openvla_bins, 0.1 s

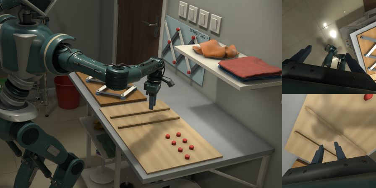R 54 53 1766, -7 90 42, -27 39 -88, 35. L -602 -372 2161, -7 90 42, 96 17 -21, 110. Base. Camera 862, 7 -91 -42

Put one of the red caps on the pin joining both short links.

132 132 119 127 140 134 81 128 128 128 128 128 128 255 128 128 128
